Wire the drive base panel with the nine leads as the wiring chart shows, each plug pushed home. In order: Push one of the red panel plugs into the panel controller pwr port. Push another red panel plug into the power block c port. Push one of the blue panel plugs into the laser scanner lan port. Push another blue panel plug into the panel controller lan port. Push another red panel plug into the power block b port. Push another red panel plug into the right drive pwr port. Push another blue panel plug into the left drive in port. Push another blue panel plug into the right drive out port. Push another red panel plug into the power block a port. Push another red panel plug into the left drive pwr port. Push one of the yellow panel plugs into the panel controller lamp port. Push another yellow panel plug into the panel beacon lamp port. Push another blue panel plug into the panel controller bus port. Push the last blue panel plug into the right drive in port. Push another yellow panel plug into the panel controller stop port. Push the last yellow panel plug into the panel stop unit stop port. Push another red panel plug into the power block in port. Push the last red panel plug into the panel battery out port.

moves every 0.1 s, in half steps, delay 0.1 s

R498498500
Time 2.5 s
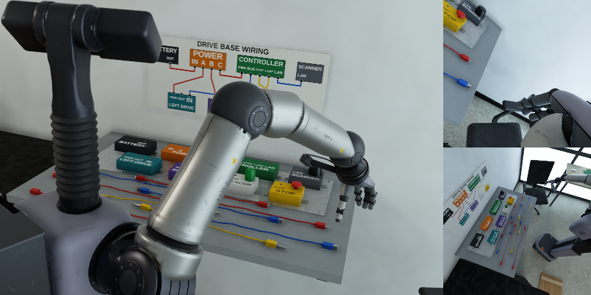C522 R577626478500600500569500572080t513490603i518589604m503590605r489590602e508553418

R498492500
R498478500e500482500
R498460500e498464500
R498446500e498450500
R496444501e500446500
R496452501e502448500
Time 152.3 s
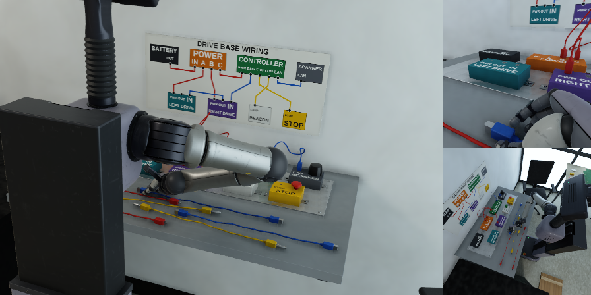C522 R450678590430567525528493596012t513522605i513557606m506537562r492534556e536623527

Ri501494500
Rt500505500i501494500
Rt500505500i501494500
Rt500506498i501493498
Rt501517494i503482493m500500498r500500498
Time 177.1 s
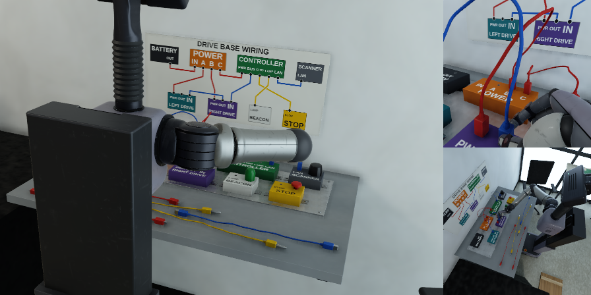C522 R487665621433569528529489595002t514529604i514550605m505538553r492536547e551611531

R495536493
R495540493t503530484i506470483
R495538493
R494532496
R494518500t500526486
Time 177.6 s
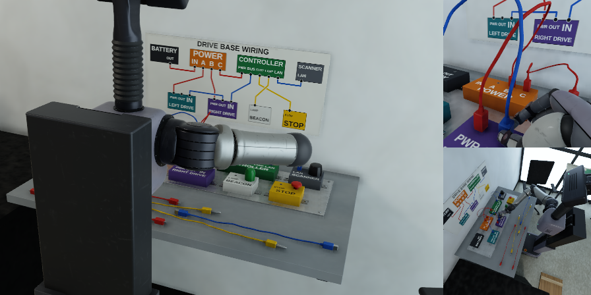C522 R487668620433568529529488595000t518533602i513553605m505538553r492536547e551614530

R496508501
R496506501
hold
hold
hold
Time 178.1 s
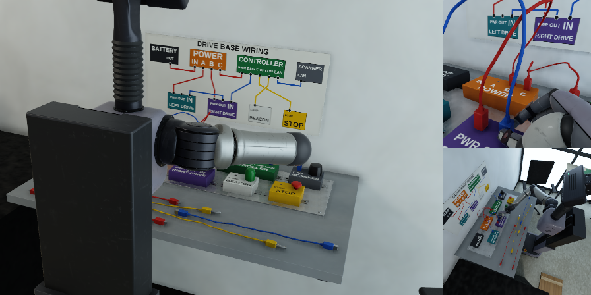C522 R487668621433569528529489595000t518533602i513553605m505538553r492536547e551613531

hold
R496500501
R497492503t500520490i505474488
R497492503t500507497i502491497
R497492503t501500500i500501500
Rt501499500i500502500
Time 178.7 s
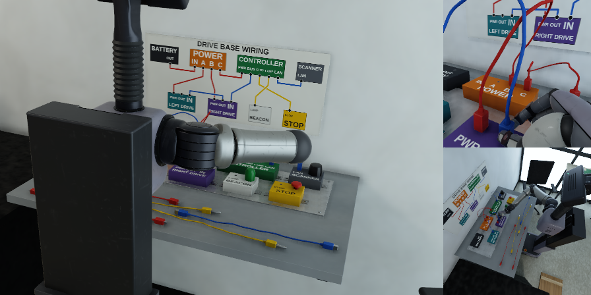C522 R487667621433569527529490595002t517531603i513553605m505538553r492536547e551612531

Rt501498500i500504500
Rt501498499
hold
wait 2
R498498501
hold
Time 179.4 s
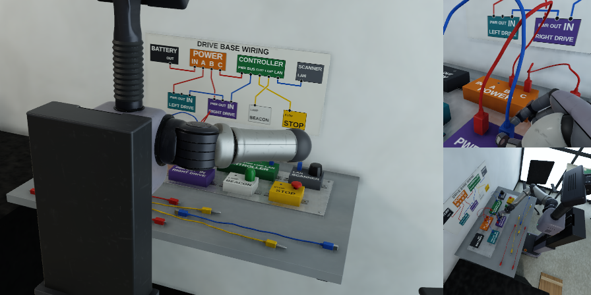C522 R487666621433569527529490595007t518527602i513557605m505538553r492536547e551611532

R498496501
R497496499
R504498492502500499500
R514502486
R523494475t499498501i500499500m500499503r500499503
R529484462t497494502i500502500m500499506r500498505
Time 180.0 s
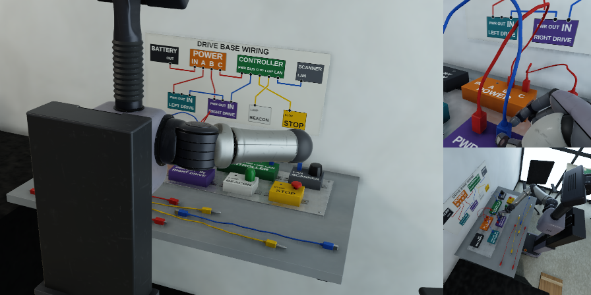C522 R488666620433569528529489595008t517527602i513557605m505538553r492536547e552611531

R520472438t496494502m500498506r500498506
R506466413t497495501r500499505
R475464394t498497501m500499503
R445468386500498500500m500500502r500500502
R410474396498496501500t499499500
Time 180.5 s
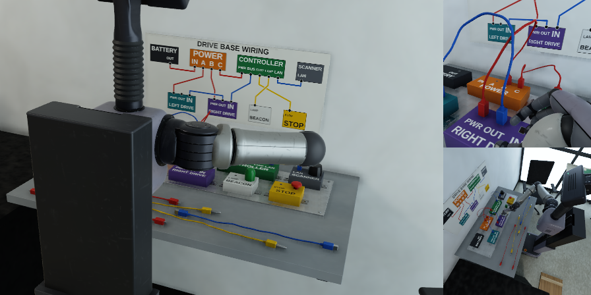C522 R489660603433569528529489595015t514520605i513559605m505536560r492534554e558607516

R383482414497494503500m500501501r500500501e493528509
R360492439497492503500m500501501
R346500459495492504500m500501501
R344510472496494506500
R350518478496496508500
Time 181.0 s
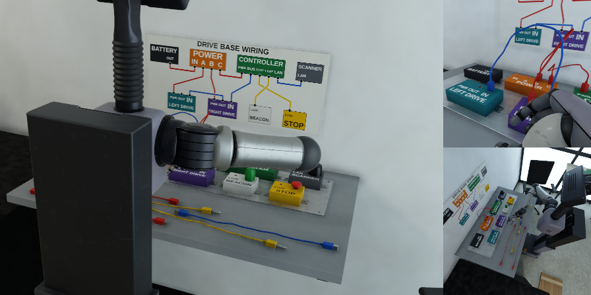C522 R465659591431569524525492596015t513520604i513559605m505537562r492534555e555612522

R371526482496500508500e427570589
R395528484496502508500
R423526487498502507500
R446520491
R468514494
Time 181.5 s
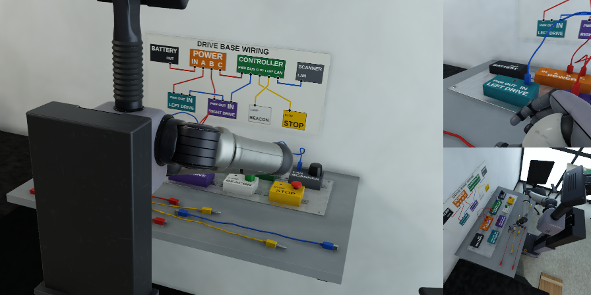C522 R443664588428566522525495597016t513520604i513559605m505537562r492534555e542624539

R484508497501502502500
hold
hold
hold
hold
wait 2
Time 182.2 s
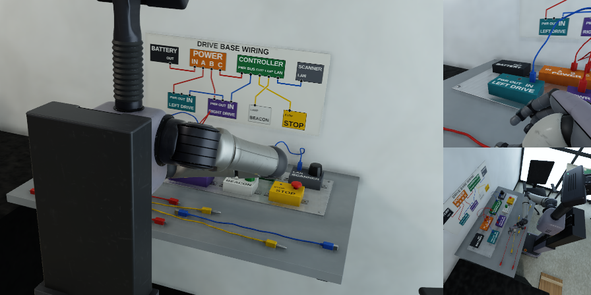C522 R440665587427565523526495596016t513520604i513559605m505537562r492534555e539628541

R501500502
hold
hold
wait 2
B500503500
B500512500
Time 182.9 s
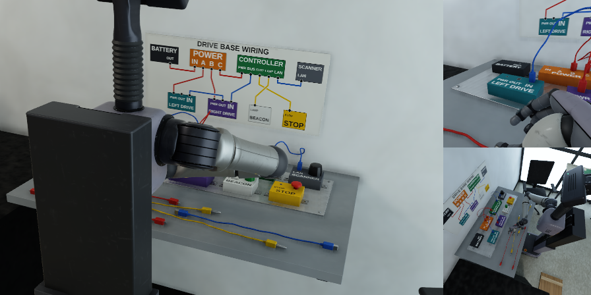C522 R441665587427565523526495596016t513520604i513559605m505537562r492534555e539628541

B500525500
B499538499
B499549499
B499556499
B499560500
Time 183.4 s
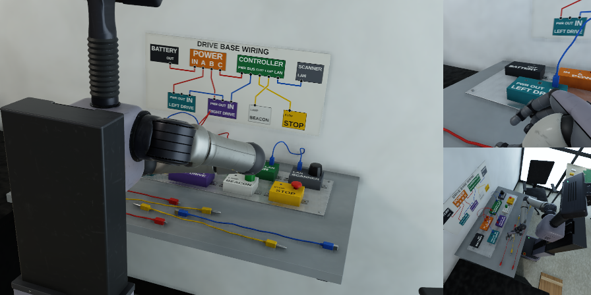C522 R423665593428565523527495596016t513520604i513559605m505537562r492534555e524628546

B499562500
B499561499
B499556499
B499548499
B499539500
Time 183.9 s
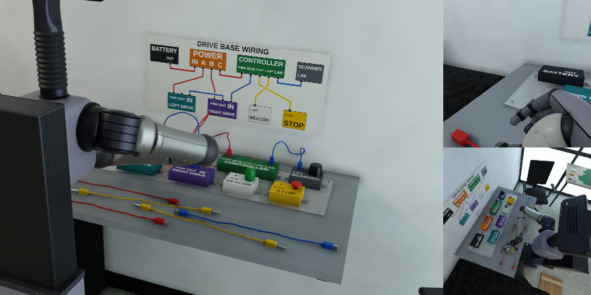C522 R392665604428565523527495596016t513520604i513559605m505537562r492534555e493628556

B500527500
B500513500
hold
hold
hold
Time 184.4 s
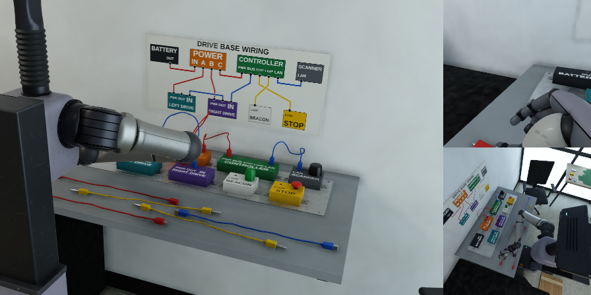C522 R384665606428565524527495596016t513520604i513559605m505537562r492534555e482628559

hold
hold
hold
hold
R494506500i500499500
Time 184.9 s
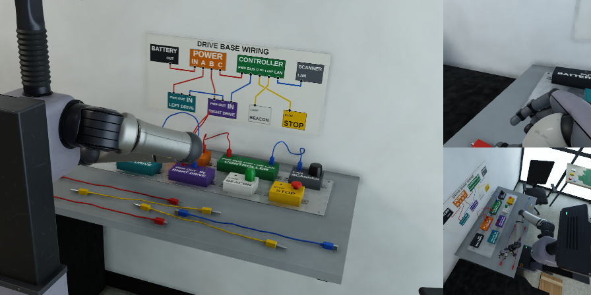C522 R383665606428565523527495596016t513520604i513559605m505537562r492534555e482628559

R484514503499500498500t500507499i500493499r500500499
R473526508t500502500i500498500r500500501
R464538511501502496500t501509498i501492498m500500499r500500499
R458546513501502496500t500498500i500502500m500500501r500500501
R457548511501502496500m500500501
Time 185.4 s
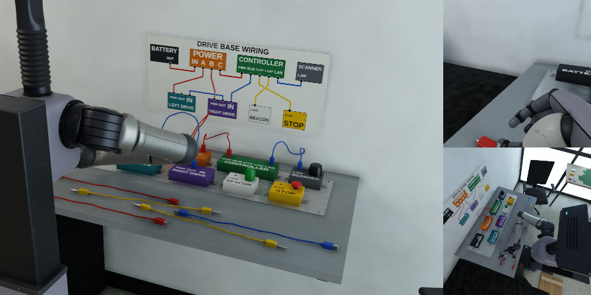C522 R380670608429566524527495596007t513525604i514553604m506537562r492534555e478630562

R465544508t499496501i499504501
R475538507499500498500
R484528503499500498500
R490518501
R494510500
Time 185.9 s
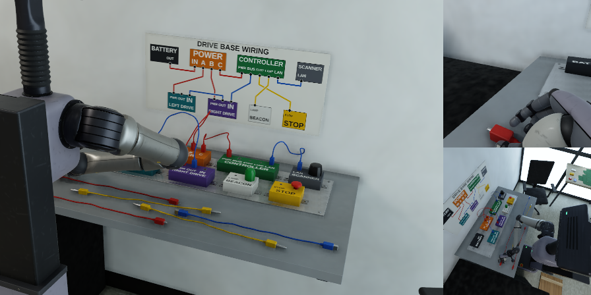C522 R374678609430567524527494596013t513522604i513557605m506537563r492534556e471635565

hold
hold
Rt500504500i500496500
Rt500505500i500495500
Rt500505500i500495500
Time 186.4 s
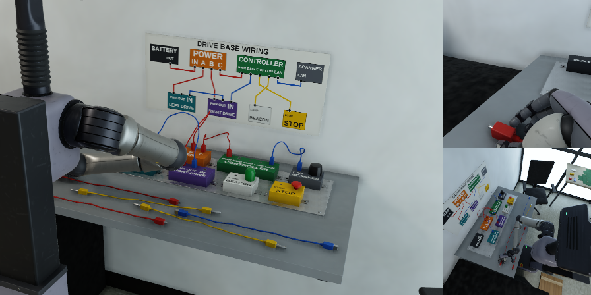C522 R374678609430567524527495596010t513523604i513556605m506537563r492534556e470636565

Rt500504500i501495500
Rt500504500i501495500
Rt500501500i500498500
Rt501510497i501490496m500500498r500500498
Rt502519493i503481492m500500497
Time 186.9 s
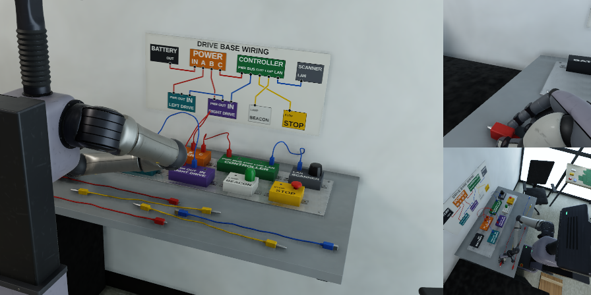C522 R374678609430567524527495596004t513527605i513551606m506537562r492534556e470636565

Rt503525489i505477488r500500497
Ri504478489m500500497
Ri505477489m500500497r500500498
Rr500500498
Rm500500497r500500498
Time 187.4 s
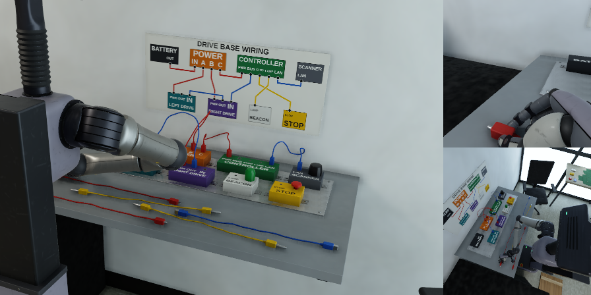C522 R374678609430567524527495596002t513529604i513550605m506537558r492534552e470636565

hold
Rm500500497r500500498
hold
R500494500
R503486501m500501498r500501498
R512472504499500496500e513484502
R524462506497500492500
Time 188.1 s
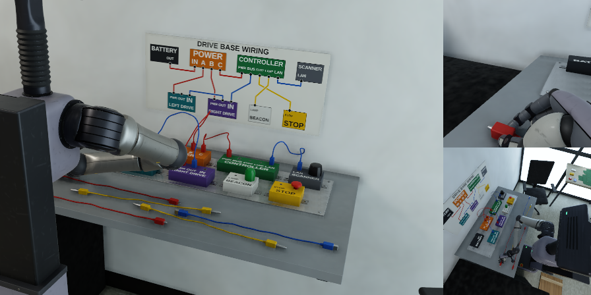C522 R374678609430567524527495596002t513529604i513550605m506537554r492534549e471635565

R545470514494500483500
R569482520492502473500r500501499
R599472528488502460500
R621452535484502448500e551384501
R634430541479502442500e548364498
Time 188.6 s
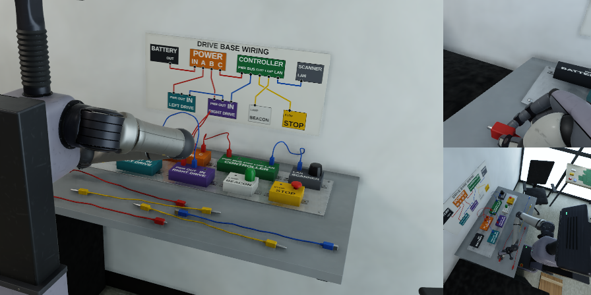C522 R384673612440577521527495596002t513529604i513550605m506538553r492535547e477626566

R634420548478504438500e537362495
R628416554476504434500
R621418561476504434500
R613424568476504432500e483398512
R607430572476504432500e471416519
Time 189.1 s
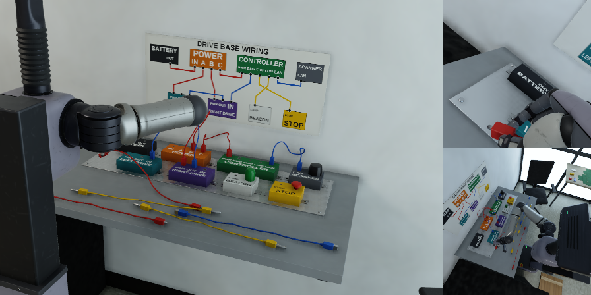C522 R412660622477597510528496596002t513529604i513550605m506538553r492536547e483600566

R600438579475504435500e457434528
R599446586475504435500e445446537
R599462594476504434500e435466544
R605478603476504434500
R615498608479504435500
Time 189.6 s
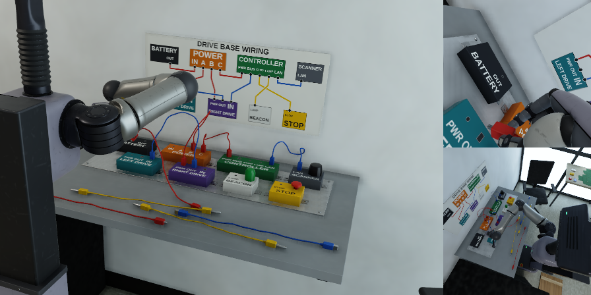C522 R434648638522597494530499596002t513529604i513550605m506538553r492536547e475586571

R629520607480504437500
R641542592483504447500
R645558573486502456500
R618560556490502467500
R581556543494500477500
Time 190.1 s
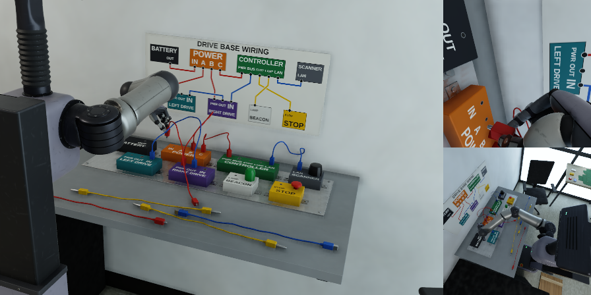C522 R461652657556580479533501594002t513529604i513550605m506538553r492536547e462591580

R545542531
R522530520
R510518509
hold
hold
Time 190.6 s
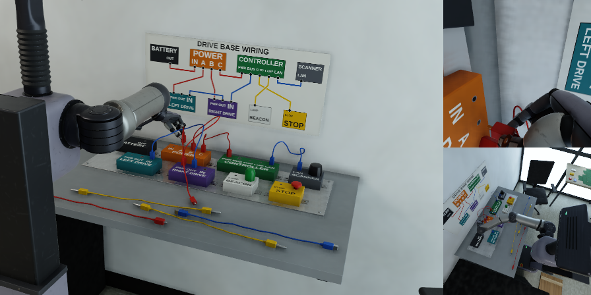C522 R472660664564573477533501594002t513529604i513550605m506538553r492536547e456600583

hold
hold
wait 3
R499496496
hold
hold
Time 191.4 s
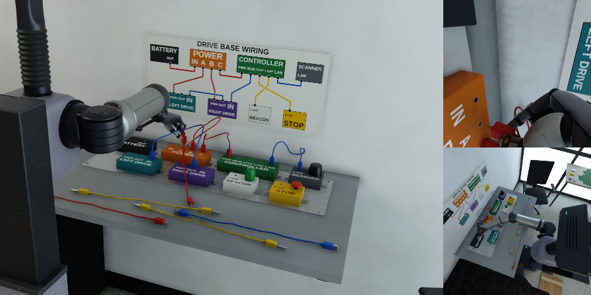C522 R472661664564573477533500594002t513529604i513550605m506538553r492536547e456601583

hold
hold
R496502499498500501500
R494508500
R494512500496500501500
R496514499
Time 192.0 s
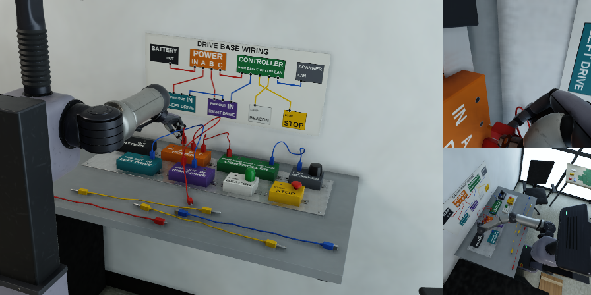C522 R472661664564573477533501594002t513529604i513550605m506538553r492536547e455601584

R497514499
R497514499
R499510498
hold
hold
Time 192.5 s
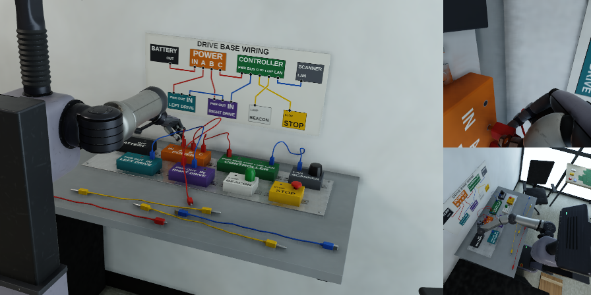C522 R472664664564573476533502594002t513529604i513550605m506538553r492536547e454603584

hold
R499506496t503527487i505473486r500501500
R498512494t504528486i506472485
R498518494
R500520494
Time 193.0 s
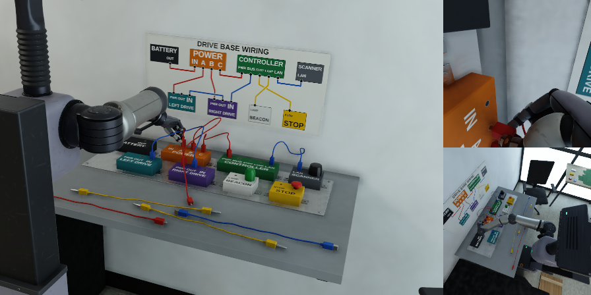C522 R472664664564573476533502594002t512529604i513550605m506538553r492536547e454603584

R500524494
R499526492
R499530492
R501534491499500503500
R501528491
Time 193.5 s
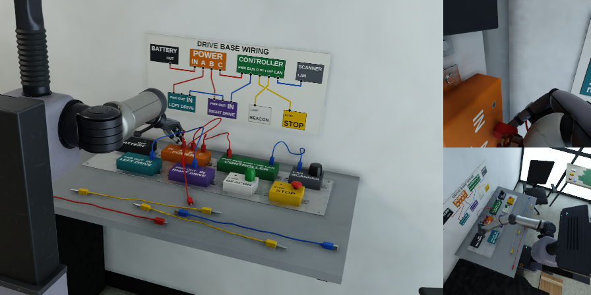C522 R471666663564573477533501594001t511530603i513551605m506538553r492536547e454604584

hold
R501518496
R501510497
hold
R501510497
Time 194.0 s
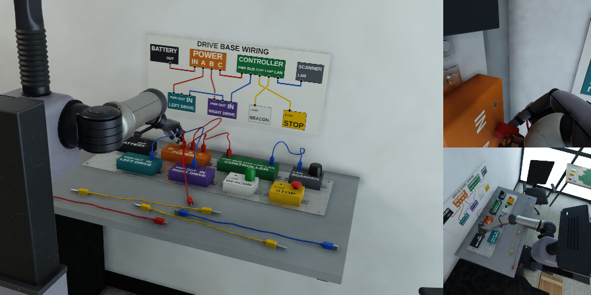C522 R471667663564573477533501594001t510531603i513552605m506538553r492536547e454605584

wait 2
R500500500
R501488502t504520492i505476490
R501486502t501507498i501491498
Rt499500500i500501500
Rt499499499i500503500
